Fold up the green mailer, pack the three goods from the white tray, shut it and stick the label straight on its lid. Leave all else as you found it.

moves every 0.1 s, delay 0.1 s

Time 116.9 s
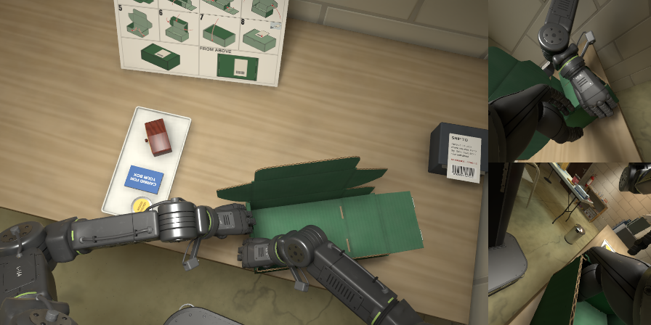C572 R505800290499600502400499498004t513532602i517548604m503550604r490552601l477554592e575733242 L495776305502600504402503483030t513482605i518439605m503439605r490439602l477438592e396741288

L523508508
L507504502499501500500
hold
hold
hold
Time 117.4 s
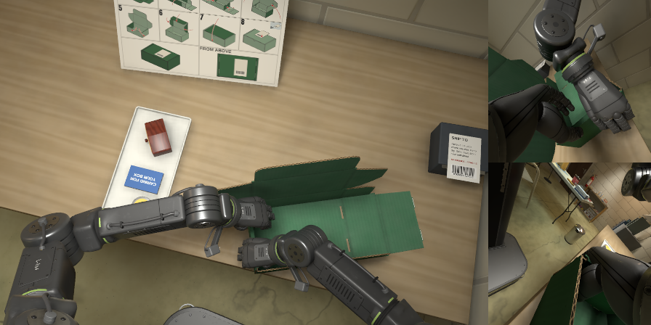C572 R505800290499600502400499498004t513532602i517548604m503550604r490552601l477554592e575733242 L503779308500600500401500487030t513482605i518439605m503439605r490439602l477438592e408743292

hold
hold
L499501503
L499502504
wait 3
L500504502
L500518502500499500500
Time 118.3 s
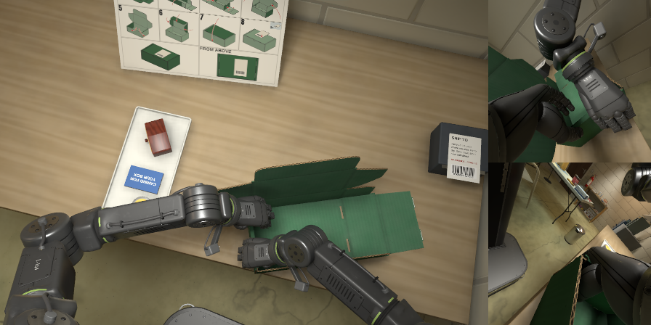C572 R505800290499600502400499498004t513532602i517548604m503550604r490552601l477554592e575733242 L503779308500600500401500487030t513482605i518439605m503439605r490439602l477438592e407743292

L500534501
L499544501
L499545501
L499538501
L499530501
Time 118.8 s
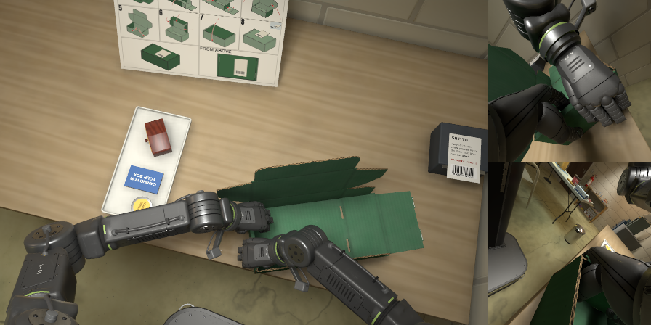C572 R505800290499600502400499498004t513532602i517548604m503550604r490552601l477554592e575733242 L503793308500600500401500486030t513482605i518439605m503439605r490439602l477438592e408746289

L499519501
hold
hold
Lt500496500i500503500m500502500r500502500l500502500
Lt500493500i500505500m500505500r500504500l500505500
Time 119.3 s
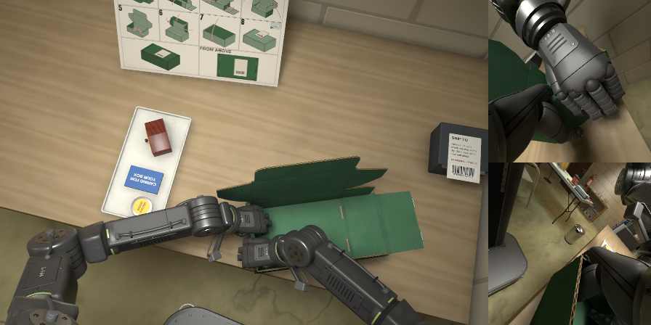C572 R505800290499600502400499498004t513532602i517548604m503550604r490552601l477554592e575733242 L503799308500600500401500486030t513482605i518439605m503439605r490439602l477438592e409747287

Li500505500r500504500
L500501502t500494500i500506500m500505500r500504500l500505500
Lt500494500i500506500m500505500r500504500l500506500
Lt500495500i500506500m500505500r500504500l500506500
Lt500494500i500506500m500505500r500504500l500506500
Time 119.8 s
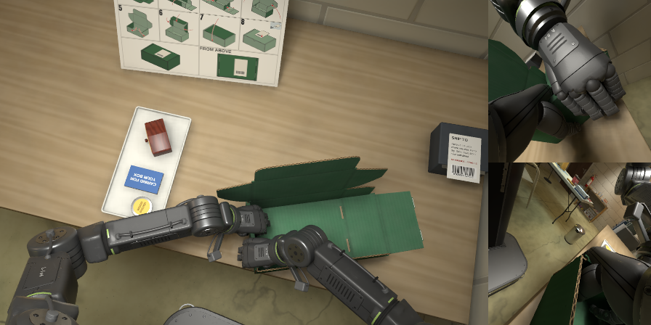C572 R505800290499600502400499498004t513532602i517548604m503550604r490552601l477554592e575733242 L503800308500600500401500486013t513473605i518448606m503447605r490445602l476446592e409747287

Lt500499499i500506500m500505500r500504500l500506500
Li500506500m500505500r500504500l500506500
Li500506499m500505500r500505500l500506500
Li500501499m500505500r500505500
Li500502499m500501500r500505500l501502499
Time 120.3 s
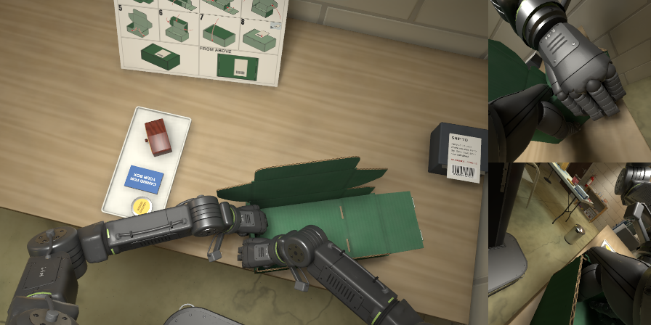C572 R505800290499600502400499498004t513532602i517548604m503550604r490552601l477554592e575733242 L503799308500600501401500486007t513474605i518454606m503453606r489452602l476454592e409747287

Lt501485495i499509497m500502498r500508500l501502499
Lt503473489i498516494m501505497l501502499
Lt504465482i498520490m501509495r501506498
Lt504466482r502508496
Lt504466482i497520490
L499504501
